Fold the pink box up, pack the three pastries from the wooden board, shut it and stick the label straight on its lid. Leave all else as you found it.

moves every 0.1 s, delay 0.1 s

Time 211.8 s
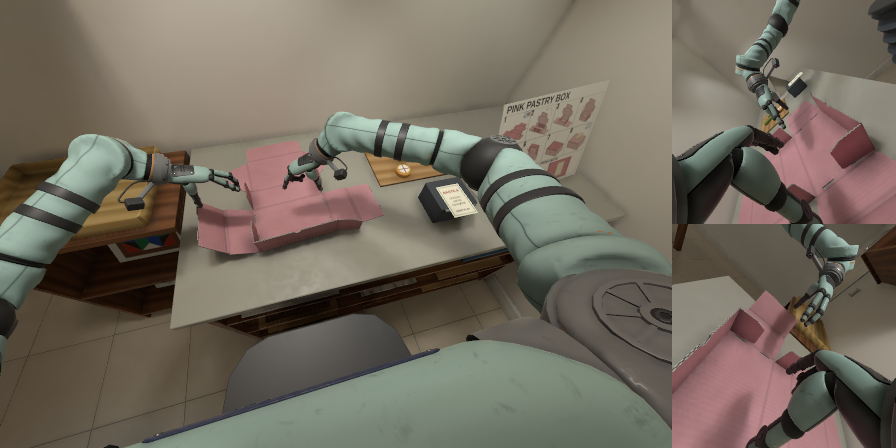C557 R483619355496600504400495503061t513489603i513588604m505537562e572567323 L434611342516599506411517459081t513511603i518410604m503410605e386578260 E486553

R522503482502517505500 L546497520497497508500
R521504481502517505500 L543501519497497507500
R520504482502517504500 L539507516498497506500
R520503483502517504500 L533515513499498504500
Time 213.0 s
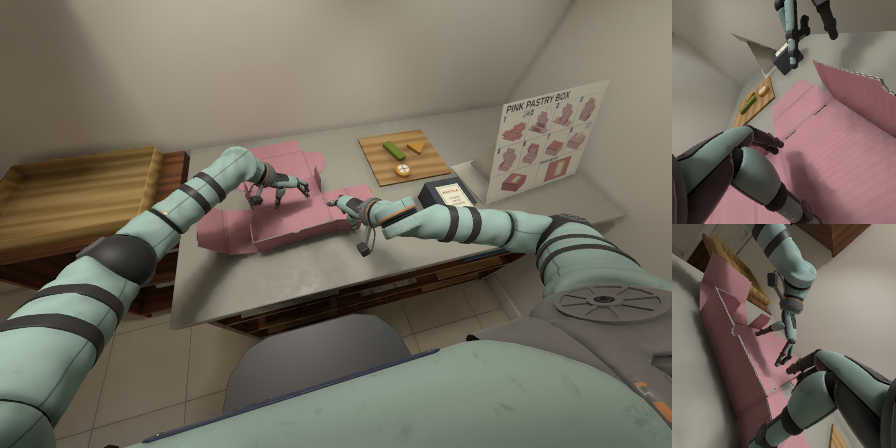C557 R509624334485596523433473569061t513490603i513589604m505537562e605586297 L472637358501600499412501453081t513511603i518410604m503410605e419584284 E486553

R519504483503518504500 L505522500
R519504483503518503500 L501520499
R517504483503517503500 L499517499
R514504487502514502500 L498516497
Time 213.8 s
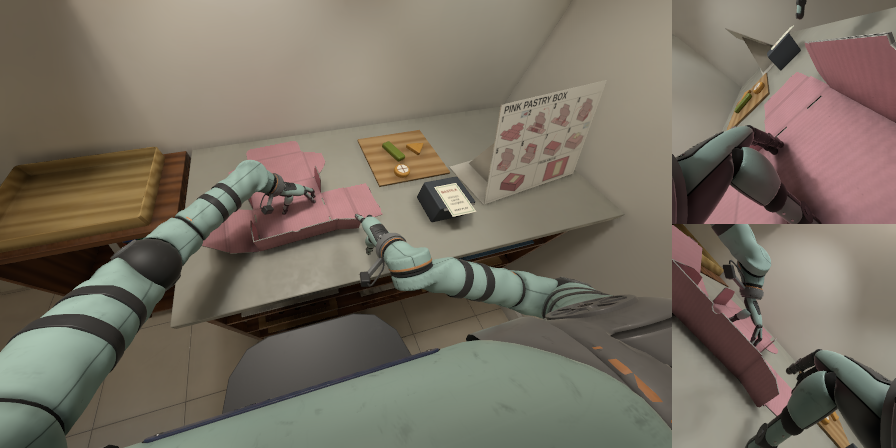C557 R523627324488593536471462588061t513490603i513589604m505537562e608602274 L476647361503600502412503453081t512513602i518410604m503412604e427588286 E486553

Lm500498503
Lt501496501
hold
R499500503 Lm500497502
R499500504 Lt501495502
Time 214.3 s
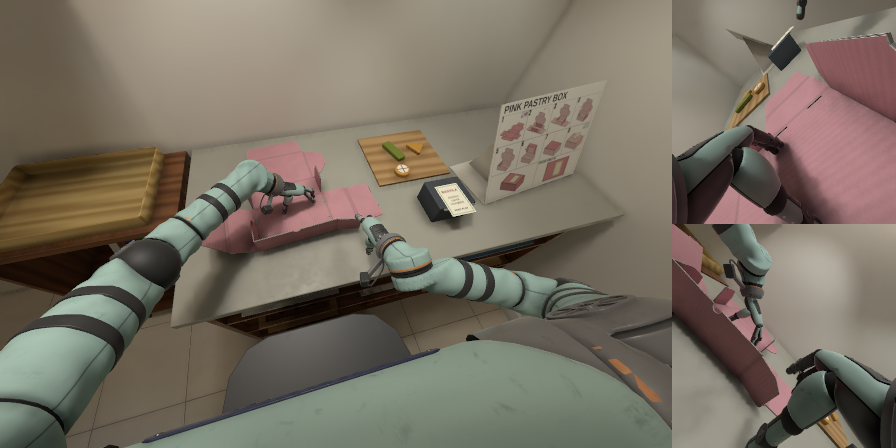C557 R523627324488593536471462588061t513490603i513589604m505537562e608602274 L476646361503600502412504453081t512512602i518410604m504411605e427588286 E486553

Lm499497502
Lt501495502
hold
Lt501495502
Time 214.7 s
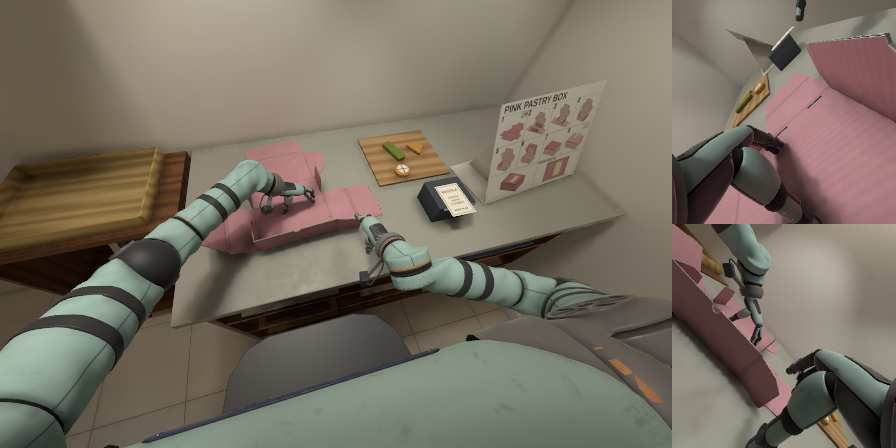C557 R523627325488593536471462588061t513490603i513589604m505537562e608602275 L476646361503600502412504453081t513511603i518410604m504411605e427588286 E486553

Rm500500501
Ri502500500m499501510
Ri503500500m499509527
Ri504501500m498533539
Rm499550531
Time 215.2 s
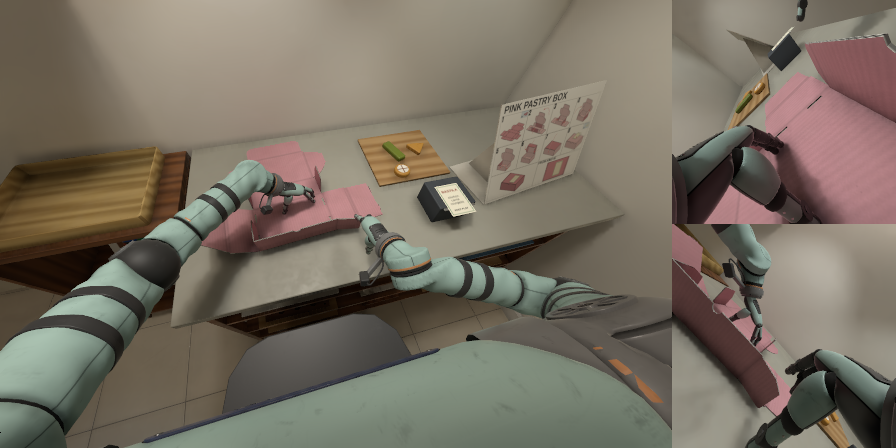C557 R523627325488593536471462588060t513490603i514588604m505536569e608602275 L476646361503600502412504453081t512511603i518410604m504411605e427588286 E486553

Ri502503499m499537514
Rm500522501 Lm499497501
Rm500510499 Lt502495501
Lt502494502
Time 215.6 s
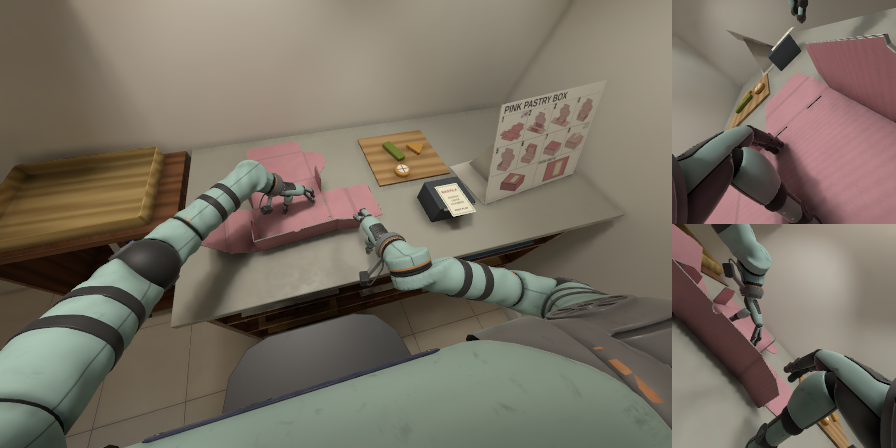C557 R523627325488593536471462588081t513490603i517588605m503583605e608602275 L476646361503600502412504453081t513511603i518410604m504410605e427588286 E486553

Re497506492
Re490518475
R499500502e484526462
Re478526457
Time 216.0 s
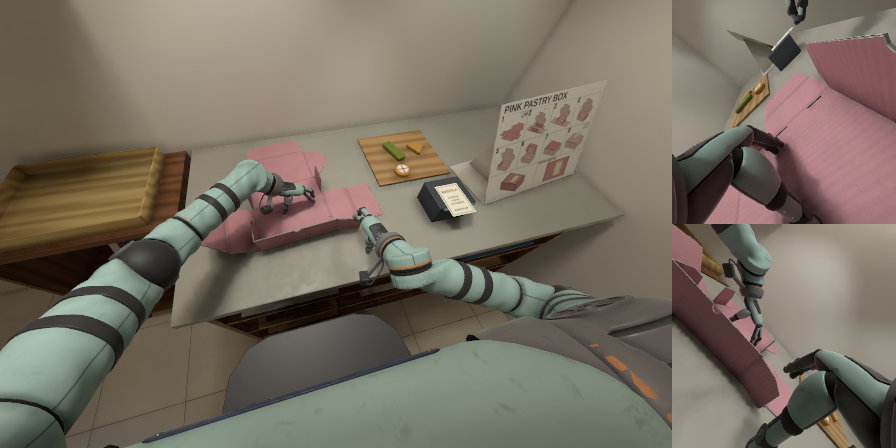C557 R523627324488593536471462588081t513490603i518588605m503589605e606606269 L476646361503600502412504453081t513511603i518410604m504410605e427588286 E486553

Re473524456
Re469522457
Re474515467 Lm498497501
R501500503
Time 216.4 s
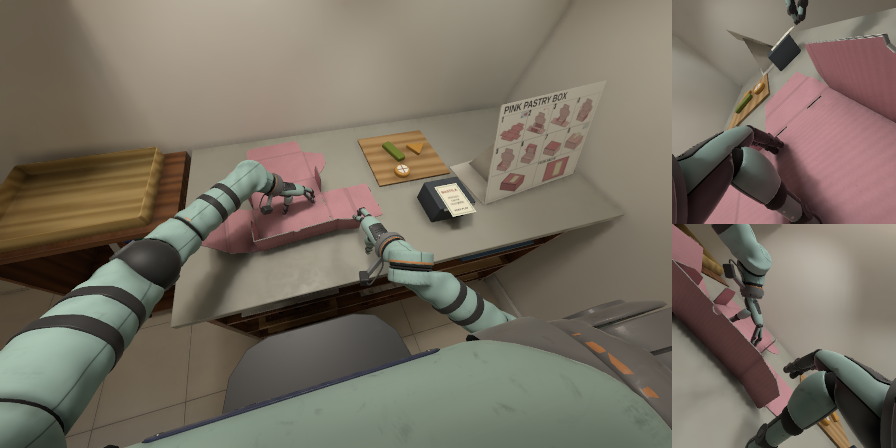C557 R523627325488593535471463588081t513490603i518587605m503589605e595616251 L476646361503600502412504453081t513511603i518410604m504410605e427588286 E486553

hold
hold
hold
R499503503t500502500i500499500m500499500 Lm499497501
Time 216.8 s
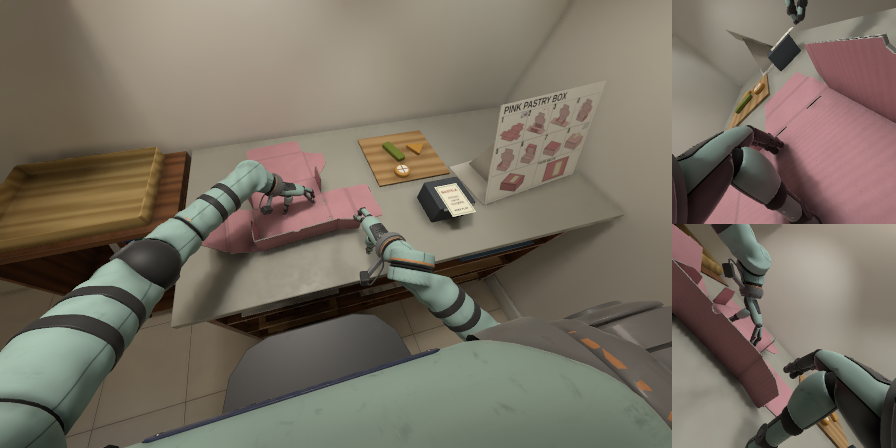C557 R523627325488593536471462588081t513490603i518587605m503589605e592618247 L476647361503600502412504453081t512511603i518410604m503410605e427588287 E486553

R499507504t500508502i500495501m500497500
R500509505t500503501i500499500m500496500
R500510505t500513503i500497501m500496501
R499510504t500502500i500504499m500498500
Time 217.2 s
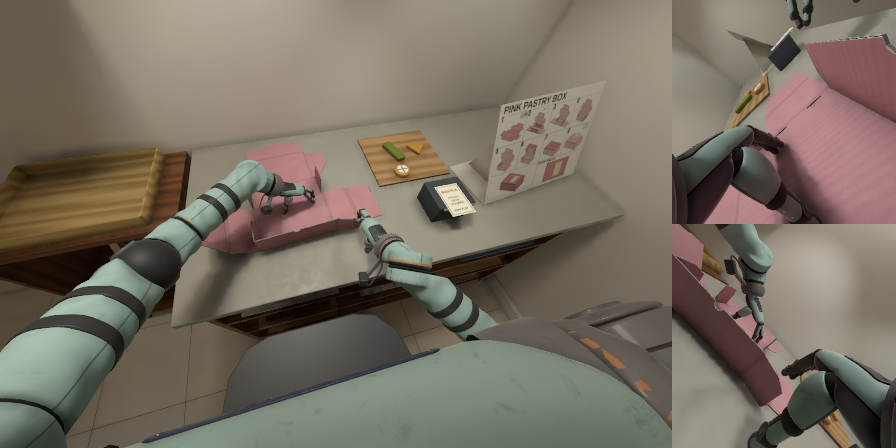C557 R523629325488593536471462588077t513494605i517581607m503587605e592618247 L476647361503600502412504453081t512511603i518410604m503410605e427588287 E486553

R499511504t500502499i500502499m500495500
R499511505 Lt503495502
R499510505t500502499i500499499m500495500
R499510505i500497499m500496500
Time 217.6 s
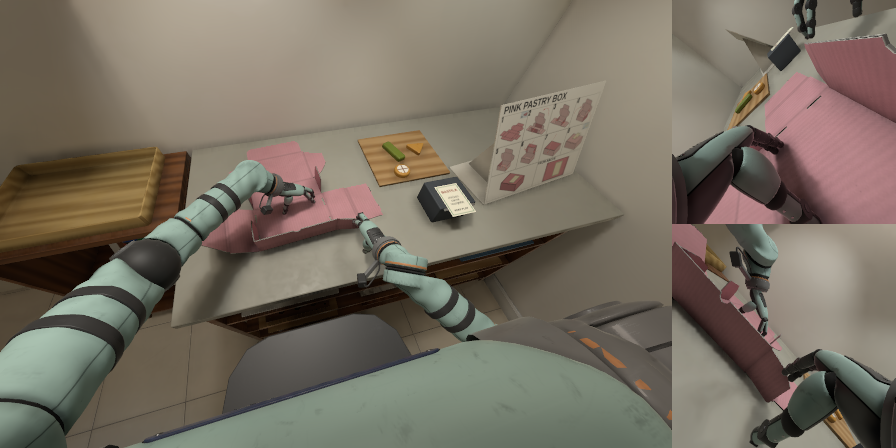C557 R522634326488593536471462588071t513499605i517582606m503582605e592618247 L476647361503600502412504453081t513510603i518410604m503410605e427588287 E486553

R500511505t500505500m500495500
R500510504i500496500m500496500
R500510504t500504500i500494500m500495500
R499509505t500502500i500497500m500499500
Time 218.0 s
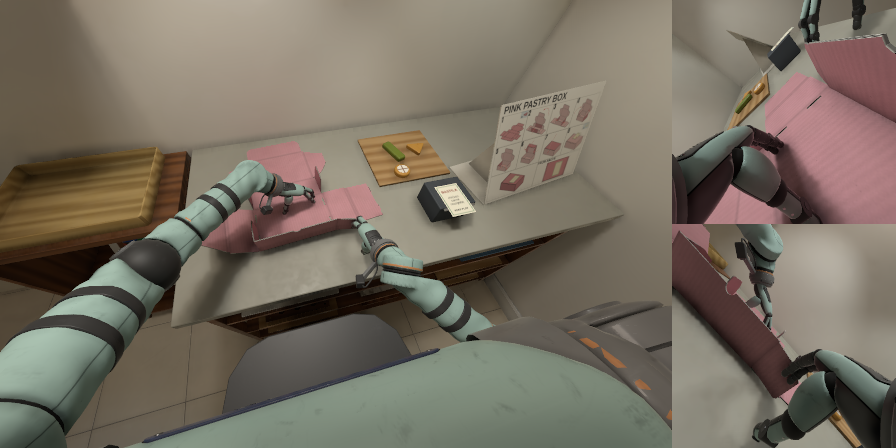C557 R522639327488593536471462588062t513503604i517579605m503576605e592618246 L476647361503600502412504453081t513510603i518410604m503410605e427588286 E486553

R499507507499501500500t499500500i500498500
R497503517
R495499528499500500500t500498500i500501500m500501500 Lm499498501
R491496530497500499500m500502500e491503531
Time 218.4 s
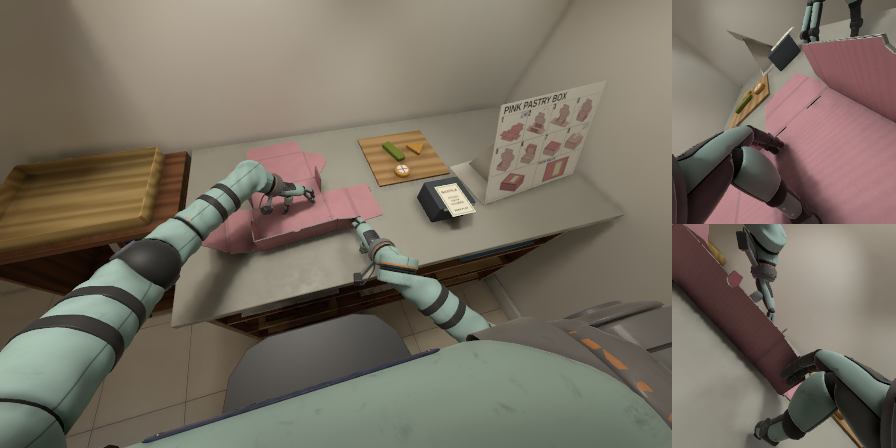C557 R521641330489593536471463588058t513504604i517575605m504575605e591619249 L476647361503600502412504453081t513510603i518410604m503410605e427588287 E486553

R487495526495500498500t500499500m500501500
R481494521492500498500
R476494517490500497500t500503500i501499500m500498500
R474494512489500496500t500507500i501497500
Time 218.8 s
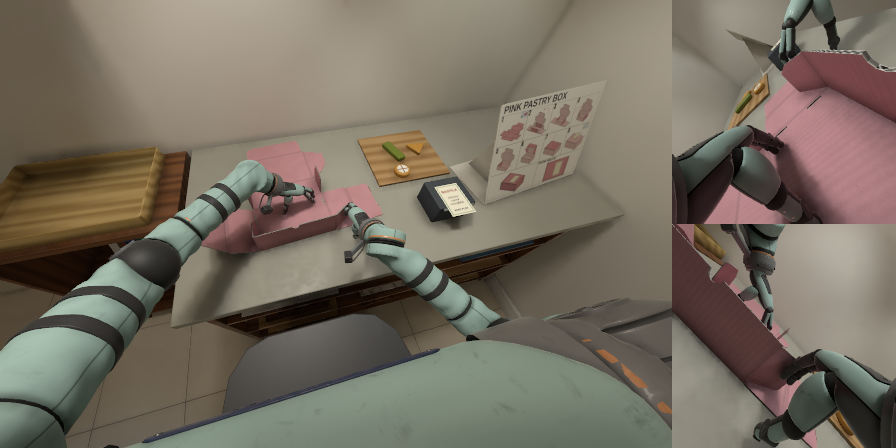C557 R517640340490595530471468590060t513503604i517574605m504576605e583620262 L476646361503600502412504453081t513511603i518410604m504410605e427588286 E486553

R473495507490500497500t501516500i500491500m500495500
R475496502493499498500t502527496i500483498m500490499
R479498499495499498500t502529493i500481497m500487498e479501509
R483500496t499492500i501504500m500498500e490499509 Lm498497501
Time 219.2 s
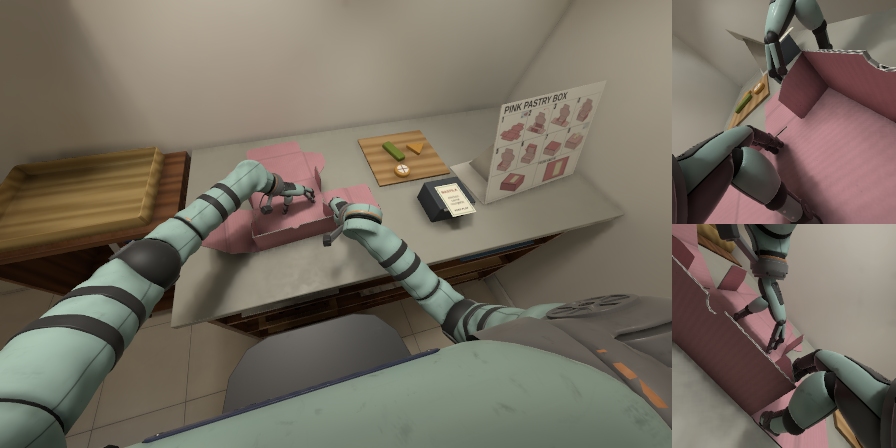C557 R505637343495599515469484594036t514519604i517564605m504570605e569621270 L476646361503600502412504453081t513511603i518410604m504410605e427588286 E486553

R485500494t500488502i501508501m500499501e498498508
R488500495t501486502i501510501m500501501e498499504
R491501495t500499501i501502501m500498501e496500499 Lt502494501
R493501495t501506500i500497500m500499500e498500499
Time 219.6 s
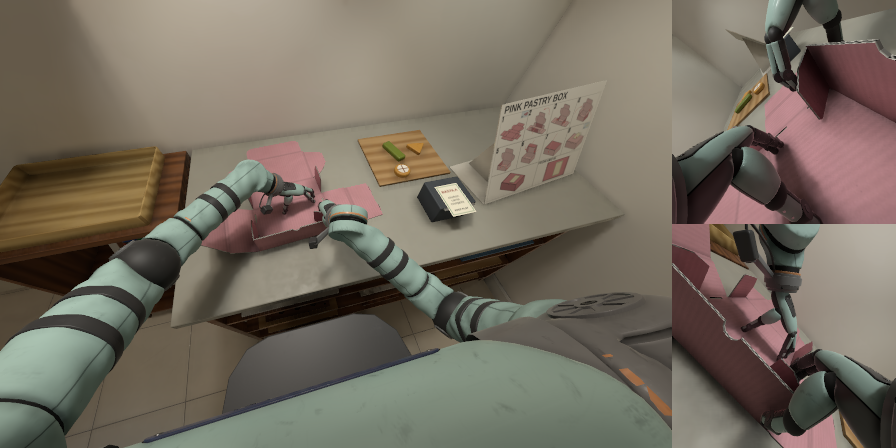C557 R498637339496599513469486594040t512514605i518566605m504565605e566621273 L476646361503600502412504453081t513511603i518410604m504410605e427588286 E486553

R496501496t501516497i500490499m500497499e501500502
R497501498t502526493i499483497m500493498e501500501 Lt502494502
R498501499t502525491i499483496m500492498e499500499
R498500499t503522490i499485495m500492498e499500498
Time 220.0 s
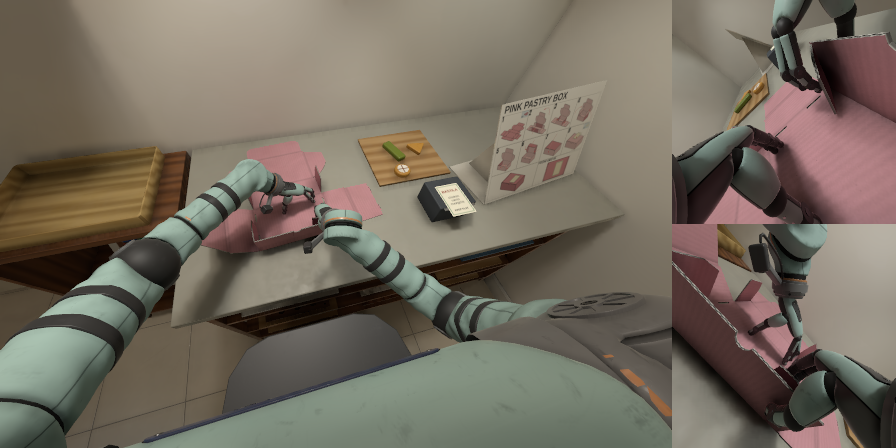C557 R496637337496599513469486594021t513527603i518558605m504561604e565621274 L476646361503600502412503453081t513511603i518410604m504410605e428588286 E486553

R498500499t501508497i500494498m500498499e499501499
R498500499t502513495i500486495m500494498
Rt503516493i500483494m500493499
R498500500t504519491i500482493m500493499
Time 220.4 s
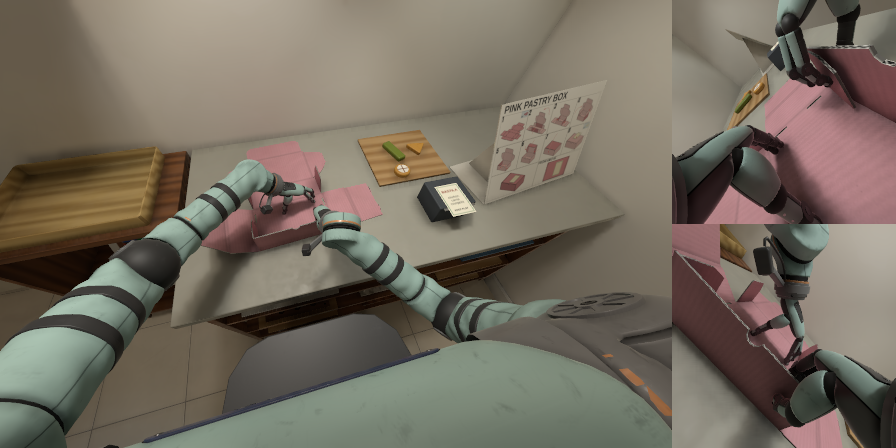C557 R495638336496599513469486594005t512536600i517553603m504554602e565621273 L476646361503600502412504453081t513511603i518410604m504410605e427588286 E486553

Rt504518491i500483493m500496499 Lt501493502
Rt504517493i501485495m500494499
Rt503511496i501489497m500496499 Lm498497502
Rt503506498i501492498m500498500
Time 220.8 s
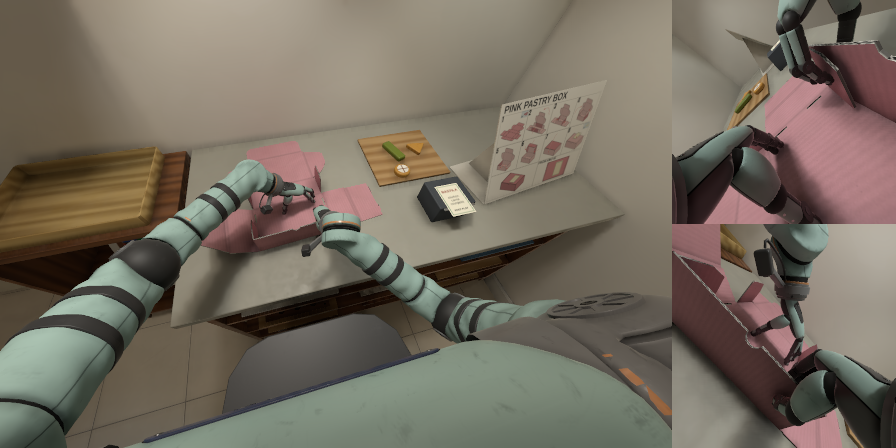C557 R495637335496599513469486594004t512536601i516552604m503552603e565621273 L476646361503600502412504453081t513511603i518410604m503410605e427588286 E486553

Rt502502500i501495499m501500500
Rt502500500i501497499m500501500
Rt502498501i501498500m500502501 Lt502493502
Rt502497501i500499500 Lm498497501
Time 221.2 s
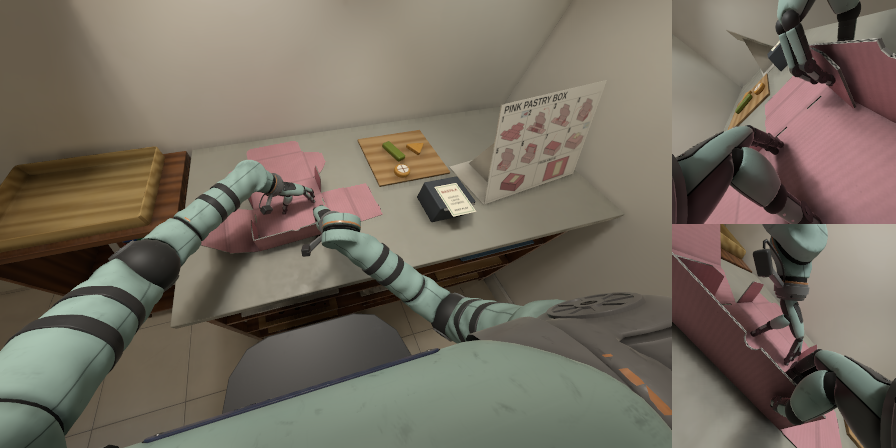C557 R495637335496599514469486594006t512534602i517552604m504552604e565621273 L476646361503600502412504453081t513511603i518410604m503410606e427588286 E486553

Rt501497501i500501500m500502501
Ri500499500m500500501 Lt502493502
Ri500500501 Lm498497500
R501500503
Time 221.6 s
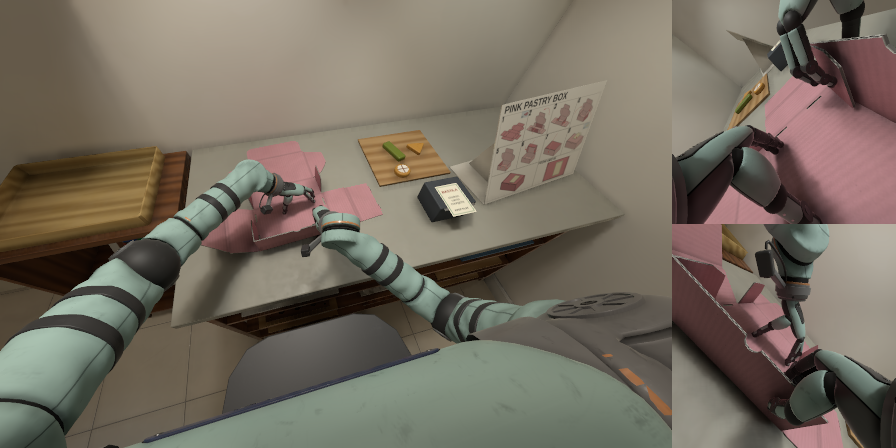C557 R495637335496599513469486594011t513530604i518553605m503554605e565621273 L476646361503600502412504453081t513511603i518410604m503410606e427588286 E486553

Rt499497501i500502500m500501500
R502501503t499492501i500504500m500504500 Lt502492502m498498501
R502501504t499490501i500506500m500506500
R502500505t500494500i500503500m500503500
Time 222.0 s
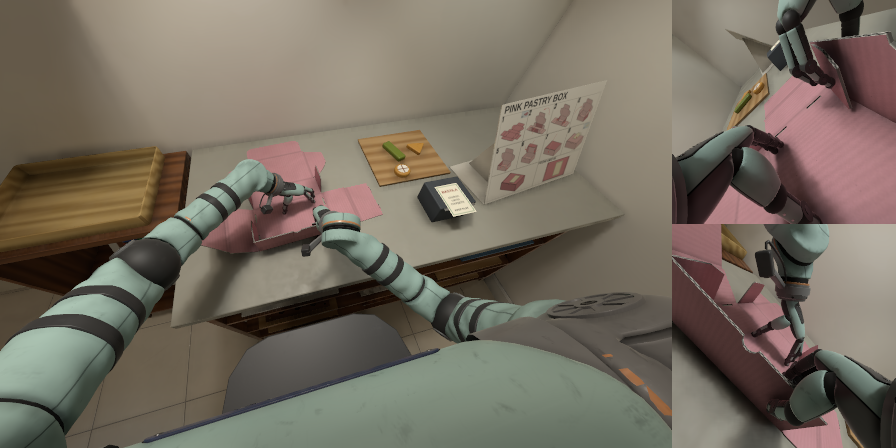C557 R495637335496599513469486594016t513527604i518555605m503555605e565621273 L476646361503600502412503453081t513511603i518410604m503410605e428588286 E486553

R503500506t500492500i500507500m500506500
R504500507t500497500i500503500m500503500
R506500509t500492500i500508499m500508500 Lt502491502
R509500511t500497500i500503499m500503500
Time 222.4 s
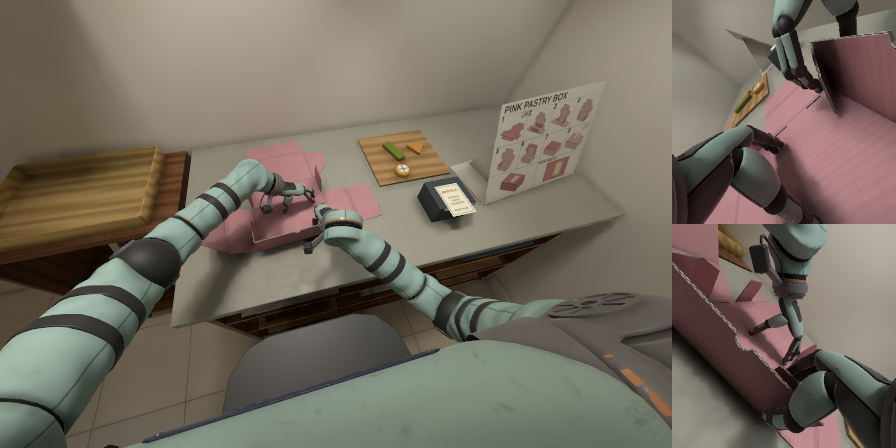C557 R496637337496599513469486594032t512518605i518563606m503561605e566621274 L476646361503600502412503453081t513511603i518410604m503410605e428588286 E486553

R512500513t500493500i500508499m500507500 Lt502492501m499499501
R516500513501500500500t500497500i500502500m500503500 Lt502493501
R521501511502500501500t500492500i500505501m500507500 Lt501494501
R523501506505501502500t501496500i500501501m500503500 Lt501495500m498500502
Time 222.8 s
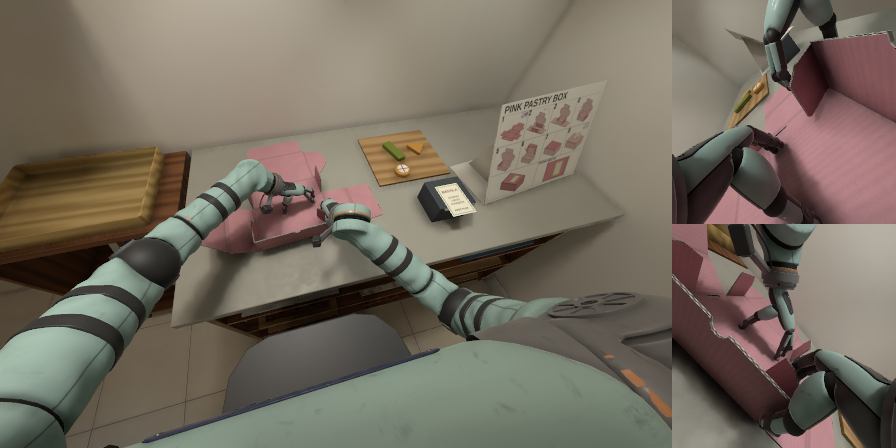C557 R502637341496599514469485594044t512512605i518570605m503568605e570620275 L476646361502600502412503453081t513510603i518410604m504409605e428588287 E486553

R522499500510501504500t501493500i500505500m500507500 Lt501496500
R508492494515500505500
R486482489518500506500e504503485
R476480494516500505500 Lm498500502
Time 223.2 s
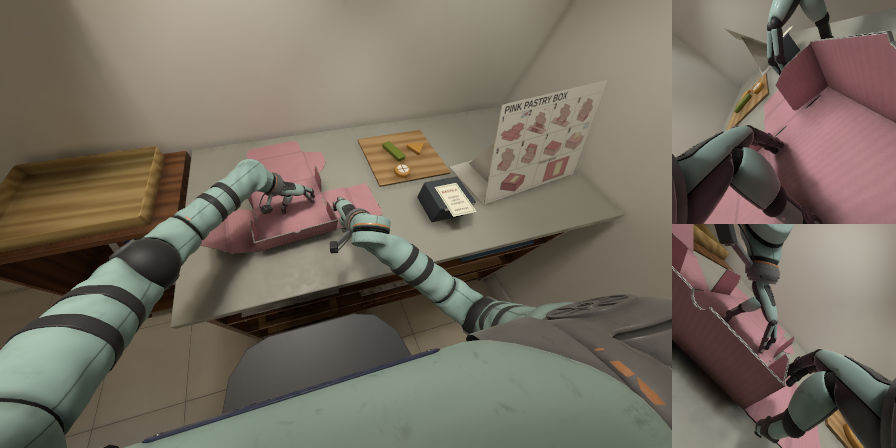C557 R509635341491595529471470591057t513505605i518574605m503574605e580619269 L476646361502600502412503453081t513511602i518410604m503409605e427588287 E486553

R479487505510499504500i500501500
R487491512505499502500 L500510499m499501502
R494488513 L500501500
R498482508500499500500 L496493495
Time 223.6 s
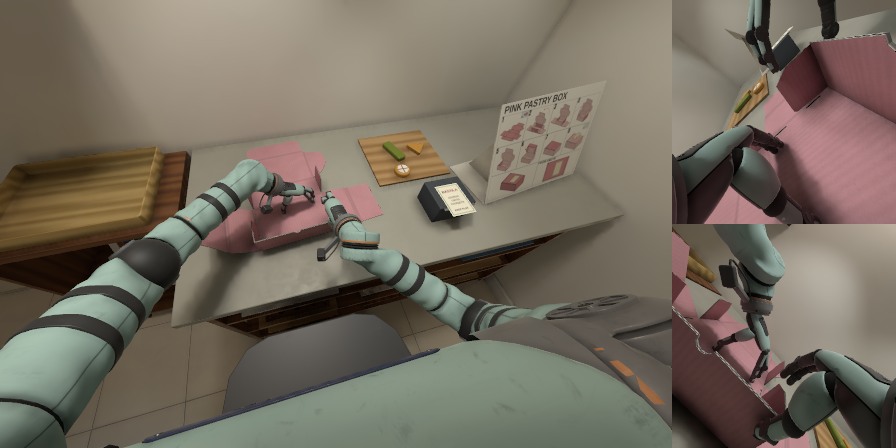C557 R500628342486588544472453584060t513503605i518576605m503576605e577620269 L476646361503600502412503453081t513510602i518410604m503409605e427588286 E486553

R501474500500497499500 L489489483499499501500t500500501
R501475499500492497500t500503500i500497500m500499500 L483489473t499503500m500501499
R498486506500485494500t500512500i500491500m500495499 L480494468m501500498
R496497515500480492500t501522498i500485499m500492499e524475540 L484502475t499502500
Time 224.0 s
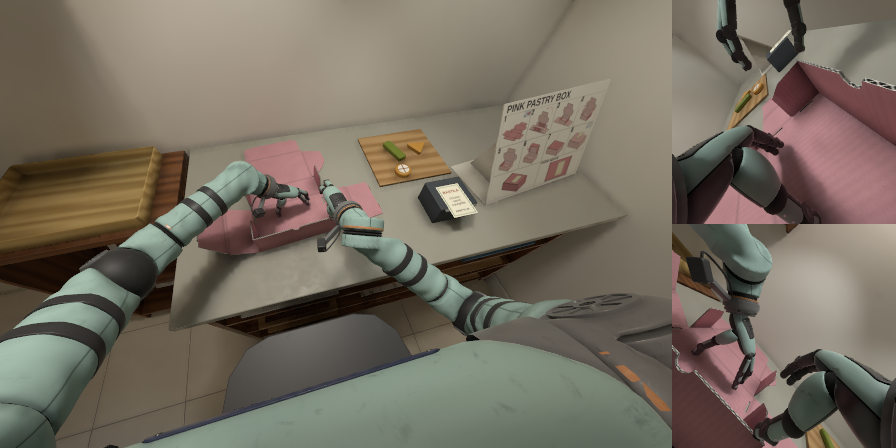C558 R500620342485589543468454583060t513503605i518576605m503576605e576619272 L472643354501600501412502452081t514508603i518410604m502410607e416589279 E486553

R496501520499478492500t500499500i500499500m500499500e526469544 L491510487
R497502522499478492500t499494500i500504500m500500501e522466542 L497515495t500501500
R498502521499478492500t499491500 L500517498
R497501520499478492500t500499500i500501500m500498500 L500515497m500500501
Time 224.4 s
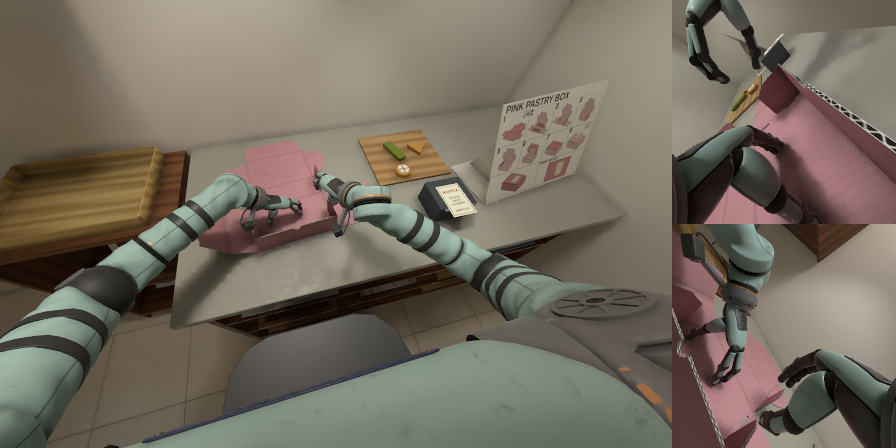C557 R498619350483591538436461566046t513511605i518569605m503571605e586607290 L467646347502600501412502452081t513511603i518411604m503411604e410592274 E486553

R496501521499477491500i500499500 L499515497t500498501
R496502523498477491500m500499500 Lm501498502
R496502523498478492500t500508499i500495500m500498500 Lt502497501
R497501523499478492500t500502500i500498500m500498500
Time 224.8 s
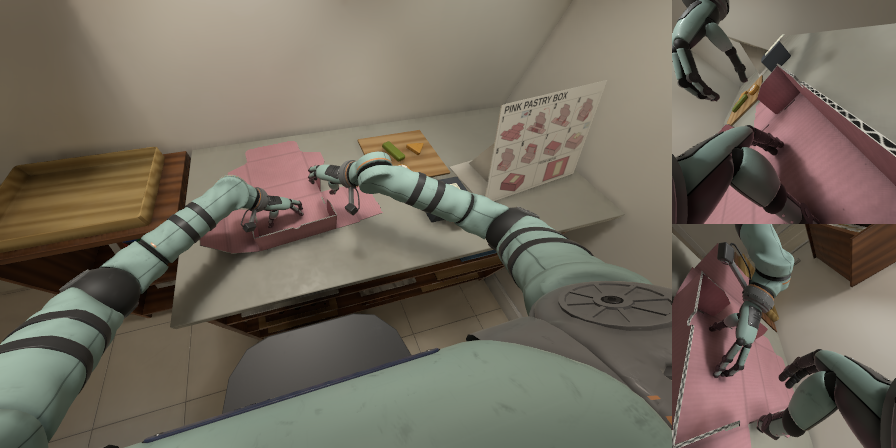C557 R496620360484594531413472541047t513510605i518569605m503570605e589589308 L467647348503600502412503452081t511513602i518411604m502412604e411593276 E486553

R497501523499478491500t500507499i500495499m500497499e484471523 Lt502496501
R496501523499479491500t501516497i500488499m500493499 Lt502495502m501497503
R495500523499478492500t500501500i500498500m500496500
R496500522499478492500t500506499i500496500m500497500 Lt502494502m501497503
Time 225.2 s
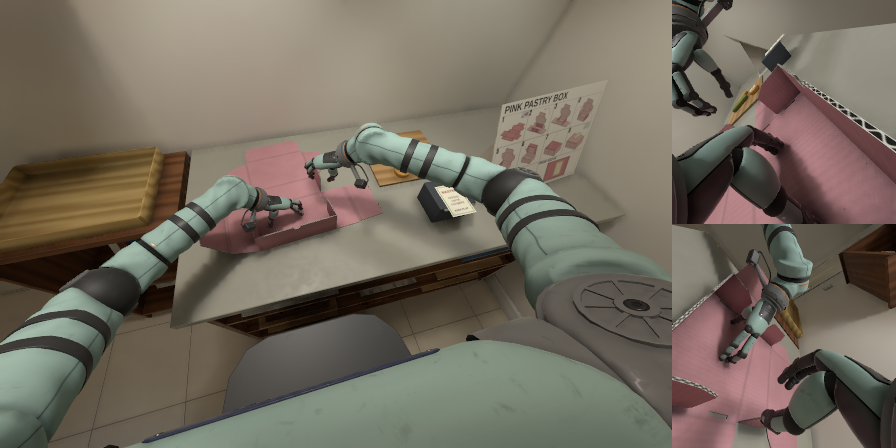C557 R495621369488596525402485510032t513519604i518562605m503566605e583576318 L467647348503600502412504452081t512513602i518411604m503412604e411593275 E486553

R496501521499478492500t499494502i500503501m500499501 Lm502497502
R496501518499481492500t499496501i500501501m500498501 Lm501497502
R496500515500485494500m500499500 Lm501496501
R498500510500491496500 Lt502494502
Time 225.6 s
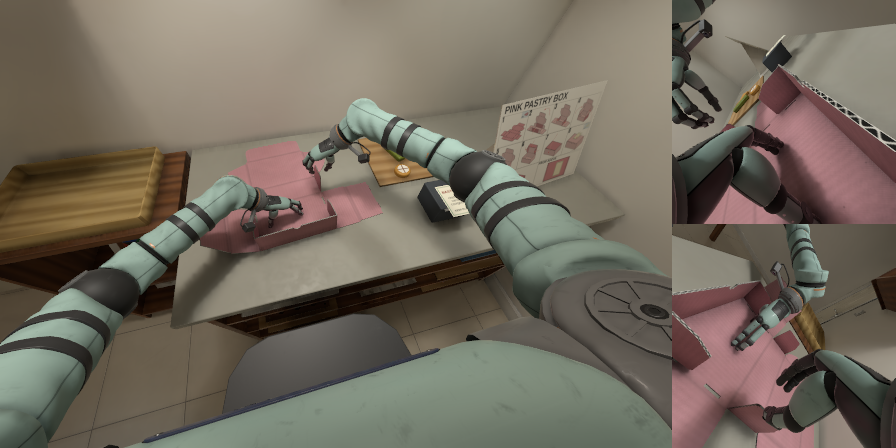C557 R493622378492598520403496477031t513519605i518562606m503563605e567573323 L467646348503600503412504452081t513512603i518411604m504411605e411593275 E486553

R500500504500497498500
hold
hold
Lt502494501
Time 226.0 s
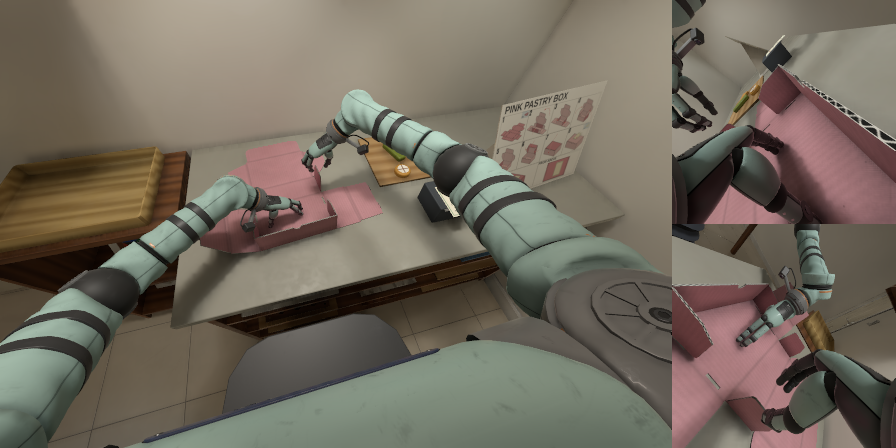C557 R493622380493598520405500469033t512517605i518562606m503562605e560571324 L467646348503600503412504452081t513511603i518411604m504411605e411593275 E486553

Lm501496501
R501500501 Lt502493502
R502500501 Lt502493502
hold
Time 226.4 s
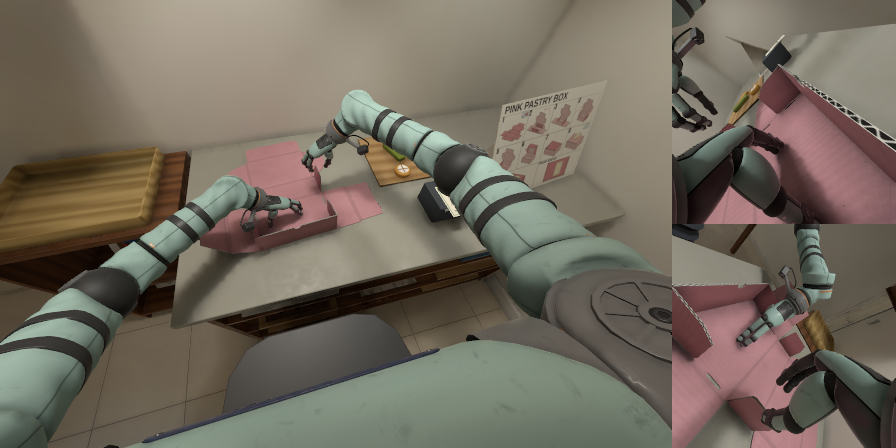C557 R493622380494598520405500469033t512517605i518562606m503562605e561571324 L467646348503600503412504452081t513511603i518411604m504410605e411593275 E486553

R501500501
Lt502492502
Lt502492501
R500504502t500501500i500499500m500499501 Lt502493501m500496501
R499512504500499500500m500499501 Lt502494501
